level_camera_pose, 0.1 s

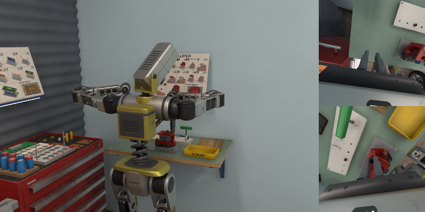R 77 527 1874, 0 100 0, 32 0 -95, 11. L -207 470 1929, 5 99 13, 93 0 -38, 19. Base. Camera 651, 0 20 98, 100 1 0
R519632718500600500532500405011 L448617732505599513593500462019 B500500500

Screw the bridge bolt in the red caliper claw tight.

R519632718500600500480500402000
